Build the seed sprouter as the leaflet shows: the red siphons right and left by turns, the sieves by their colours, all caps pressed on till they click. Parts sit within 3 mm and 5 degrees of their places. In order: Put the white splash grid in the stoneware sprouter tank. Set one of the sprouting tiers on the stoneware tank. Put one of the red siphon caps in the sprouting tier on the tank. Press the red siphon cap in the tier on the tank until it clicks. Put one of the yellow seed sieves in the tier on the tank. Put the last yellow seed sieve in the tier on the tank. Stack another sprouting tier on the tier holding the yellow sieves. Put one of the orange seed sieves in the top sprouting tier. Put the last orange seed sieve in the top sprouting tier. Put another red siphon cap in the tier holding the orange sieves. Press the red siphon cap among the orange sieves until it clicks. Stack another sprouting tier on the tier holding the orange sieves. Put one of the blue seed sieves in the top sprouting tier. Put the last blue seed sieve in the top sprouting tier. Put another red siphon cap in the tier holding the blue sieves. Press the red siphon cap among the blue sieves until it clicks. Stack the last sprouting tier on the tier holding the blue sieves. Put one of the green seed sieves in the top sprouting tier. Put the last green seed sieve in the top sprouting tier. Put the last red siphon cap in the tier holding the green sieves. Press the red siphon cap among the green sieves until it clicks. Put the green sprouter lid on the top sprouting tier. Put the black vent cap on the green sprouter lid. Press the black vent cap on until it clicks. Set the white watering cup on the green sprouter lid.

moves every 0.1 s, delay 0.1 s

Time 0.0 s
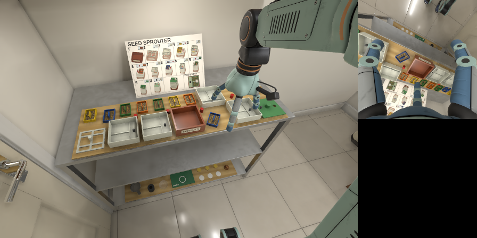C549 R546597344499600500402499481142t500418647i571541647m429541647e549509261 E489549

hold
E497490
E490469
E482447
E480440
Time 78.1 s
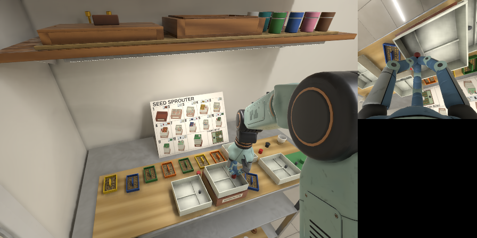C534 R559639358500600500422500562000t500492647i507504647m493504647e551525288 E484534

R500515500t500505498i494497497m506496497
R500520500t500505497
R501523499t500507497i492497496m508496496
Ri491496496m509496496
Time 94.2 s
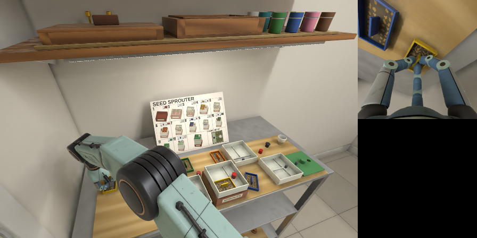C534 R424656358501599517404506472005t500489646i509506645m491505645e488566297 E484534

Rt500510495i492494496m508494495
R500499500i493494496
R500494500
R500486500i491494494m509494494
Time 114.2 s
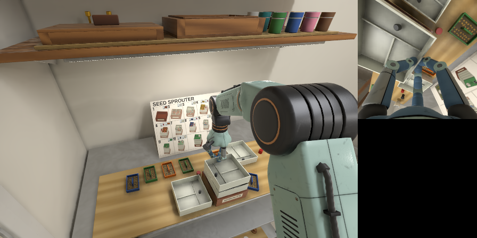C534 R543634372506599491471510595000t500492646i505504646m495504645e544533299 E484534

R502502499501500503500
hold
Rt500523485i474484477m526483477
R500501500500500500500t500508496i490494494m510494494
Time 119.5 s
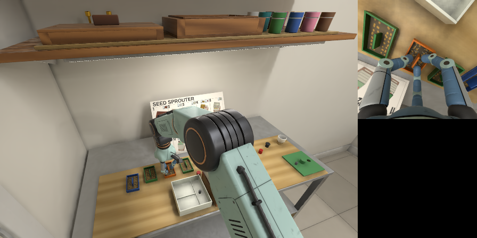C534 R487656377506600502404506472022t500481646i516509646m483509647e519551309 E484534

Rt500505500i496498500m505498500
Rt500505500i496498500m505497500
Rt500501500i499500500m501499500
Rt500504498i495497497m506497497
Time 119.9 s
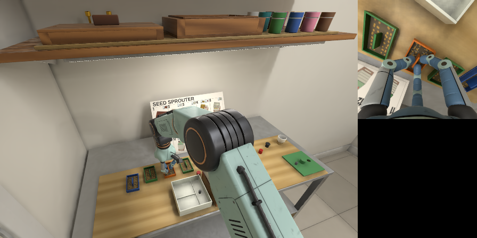C534 R487656377506600502404506472011t500487647i512507647m488507647e519551309 E484534

Rt500507496i490494494m510494494
Rt500511494i487492492m514492491
Rt500510495i490493495m510493494
Ri493494496m508494495
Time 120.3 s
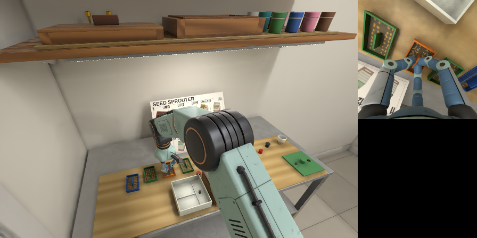C534 R487656377506600502404506472002t500489645i507505644m494505644e519551309 E484534

R500499500i491494495m509494494
R500494500
R500486500
R500475500
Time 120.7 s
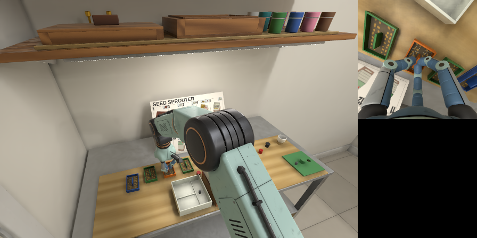C534 R487655377506600502404506472001t500489645i506505644m494505644e519551308 E484534

R500467500
R500471500
R500480500
R500490500
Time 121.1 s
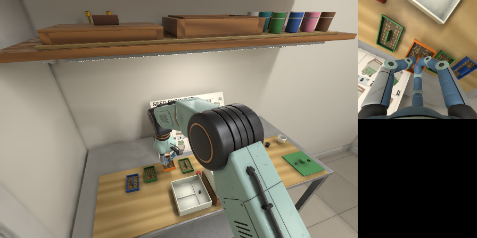C534 R487643377506600502404506472001t500489645i506505644m494505644e521546305 E484534

hold
hold
hold
R504497498500502500500
R510493496500506500500
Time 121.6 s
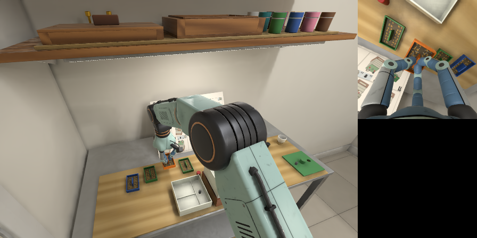C534 R487641377506600502404506472001t500489645i506505644m494505644e521545304 E484534

R520486493500513500500
R528480490500519500500
R535475486499523499500
R538473485499525499500
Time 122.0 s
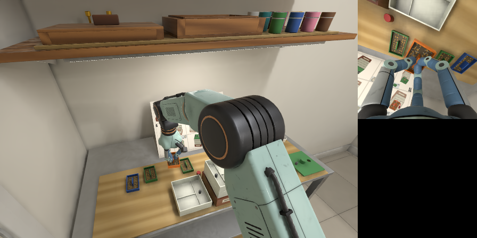C534 R495635374506600501401506490001t500489645i506505644m494505644e526539300 E484534

R542471484499527500500
R542472484500528500500
R544475483499529499500
R544480483499530499500
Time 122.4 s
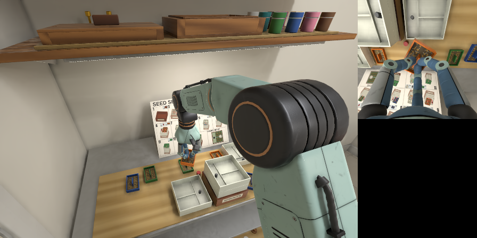C534 R512623367506600498404506529001t500489645i506505644m494505644e535529291 E484534

R545487483499530499500
R547493482499530499500
R549499481500532499500
R546505482500531499500
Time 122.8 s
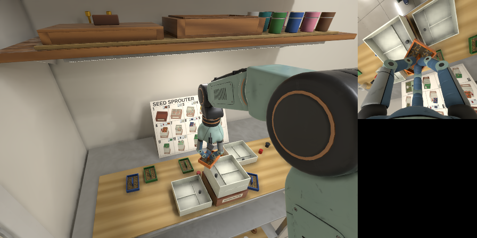C534 R532617359505600494427507568001t500489645i506505644m494505644e543523283 E484534

R541509484500527499500
R536510487499524499500
R526508490499517500500
R515505494500510500500
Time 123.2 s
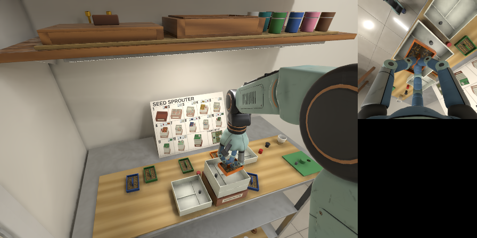C534 R551620352502600493462508592001t500489645i506505644m494505644e548520278 E484534

R507502497
R502501499500501499500
hold
hold
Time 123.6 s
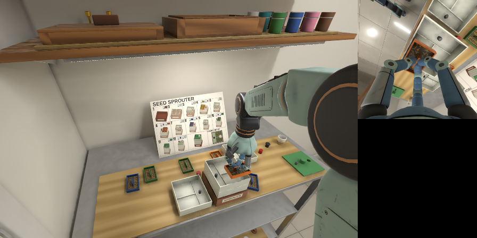C534 R555621350502600492471508595001t500489645i506505644m494505644e549520278 E484534

hold
hold
hold
R499506500501500500500
R499514500
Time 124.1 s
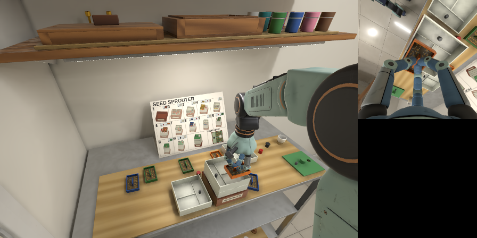C534 R555622350502600493470508595001t500489645i506505644m494505644e549520278 E484534

R499520500501500500500
R500523500
R500519499
R500513500
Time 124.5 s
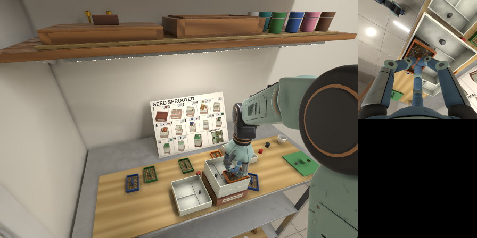C534 R555630350502600494471507595001t500489645i506505644m494505644e549521281 E484534

R500509500
R500505500t500507497i494495496m507495496
R500502500t500502499i498498499m502498499
Rt500499500i501501500m499501500
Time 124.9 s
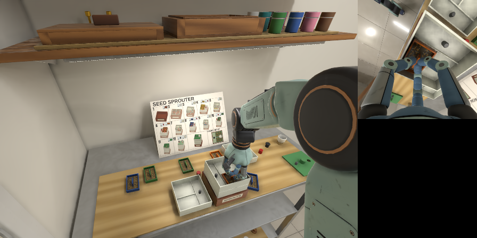C534 R555634350502600494471507595002t500489646i506505644m494505645e549522283 E484534

Rt500497500i503502500m497502500
Rt500497500
hold
Ri503501501m497501501
